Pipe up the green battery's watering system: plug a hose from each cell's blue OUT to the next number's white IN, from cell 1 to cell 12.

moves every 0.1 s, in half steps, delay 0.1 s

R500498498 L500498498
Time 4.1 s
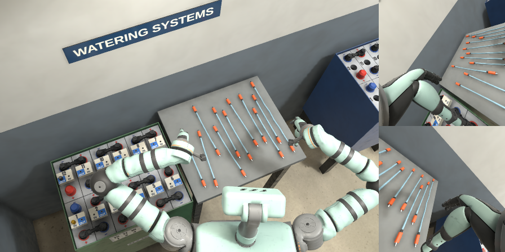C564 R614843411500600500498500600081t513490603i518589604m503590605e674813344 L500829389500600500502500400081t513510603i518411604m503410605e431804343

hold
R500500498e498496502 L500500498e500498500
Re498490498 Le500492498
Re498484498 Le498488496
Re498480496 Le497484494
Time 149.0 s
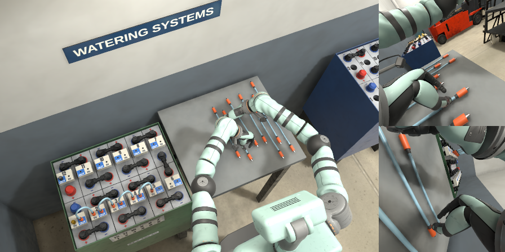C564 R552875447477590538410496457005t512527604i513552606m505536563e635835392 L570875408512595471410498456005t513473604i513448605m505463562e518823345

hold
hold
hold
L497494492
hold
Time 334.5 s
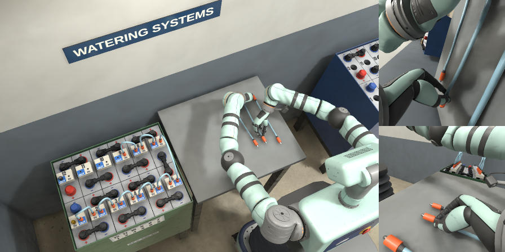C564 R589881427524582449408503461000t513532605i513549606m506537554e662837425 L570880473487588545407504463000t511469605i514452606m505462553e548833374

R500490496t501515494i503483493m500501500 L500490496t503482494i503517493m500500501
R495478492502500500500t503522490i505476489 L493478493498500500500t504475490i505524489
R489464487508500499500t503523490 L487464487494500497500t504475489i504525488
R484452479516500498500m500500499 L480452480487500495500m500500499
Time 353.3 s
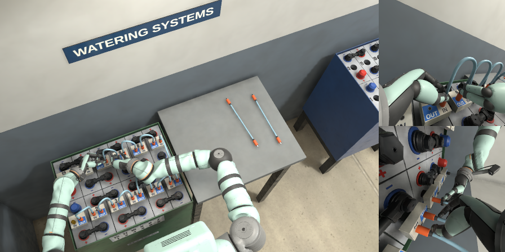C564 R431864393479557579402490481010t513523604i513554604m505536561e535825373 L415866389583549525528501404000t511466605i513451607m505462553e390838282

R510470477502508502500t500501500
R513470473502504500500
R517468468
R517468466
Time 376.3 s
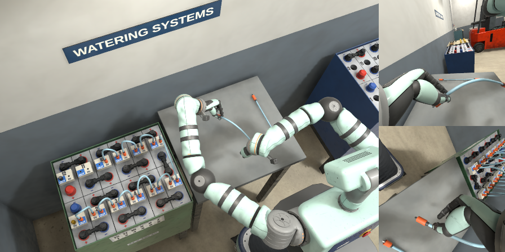C564 R571844393545573552422561483005t512527604i513551606m505537562e632791410 L537834426547584475444507417000t512468605i513453607m505462552e518817350

R509504489503476486500
R509504489502472482500
R509504489500470482500
R511504489502470482500
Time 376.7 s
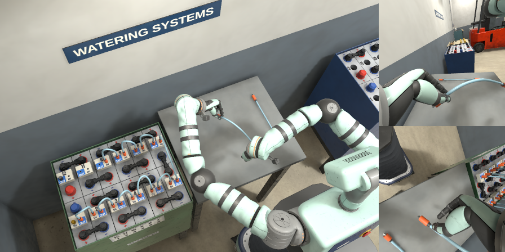C564 R572846392544568559432568472005t512527604i513551606m505537562e631792408 L537834426547584475444507417000t512468605i513453607m505462552e518817350

R511504489502470482500
R511504489502470482500
R511504489502470482500
R509502491502470482500
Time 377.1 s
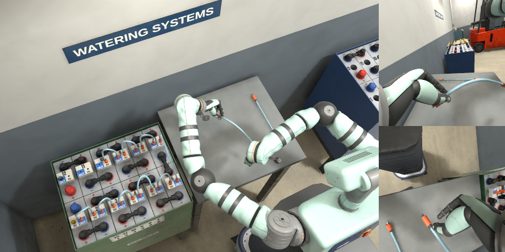C564 R573847390537561570451577459005t512527604i513551606m505537562e628794407 L537834426547584475444507417000t512468605i513453607m505462552e518817350

R509502491500470480500
R509502491502470480500
R509502491502470482500
R511502491502470482500
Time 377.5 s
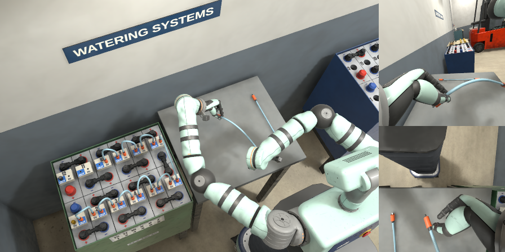C564 R574848388529555579474583451005t512527604i513551606m505537562e626795404 L537834426547584475444507417000t512468605i513453607m505462552e518817350

R511502491502470482500e493518495
R509502491502470482500
R509502491500470482500
R509504493500470482500
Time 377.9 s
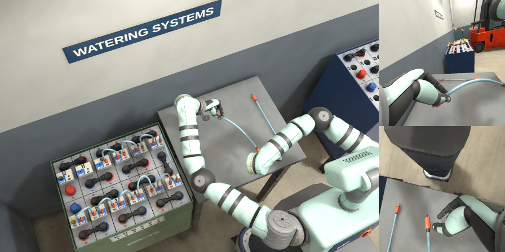C564 R576849387515550585501586449005t512527604i513551606m505537562e625798402 L537834426547584475444507417000t512468605i513453607m505462552e518817350

R509504493502470482500
R509502493502470482500
R509502493502470482500
R509504493502470482500
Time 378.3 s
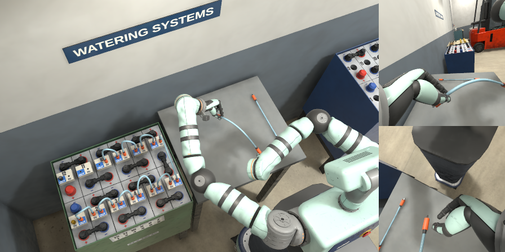C564 R576850386503548588522585452005t512527604i513551606m505537562e624798401 L537834426547584475444507417000t512468605i513453607m505462552e518817350

R510502495502474484500
R508502495501480488500
R506500495501486490500e498498496
R504500498501490494500
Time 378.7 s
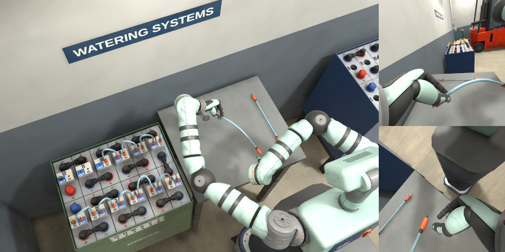C564 R577851385492547588541582460005t512527604i513551606m505537562e623799400 L537834426547584475444507417000t512468605i513453607m505462552e518817350

R504502500
R504502500500498500500
R504500498
hold
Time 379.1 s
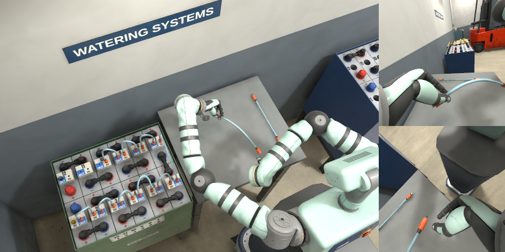C564 R577852384489547587545581462005t512527604i513551606m505537562e623799400 L537834426547584475444507417000t512468605i513453607m505462552e518817350

hold
hold
R502494504494506505500
R501490508487514509500
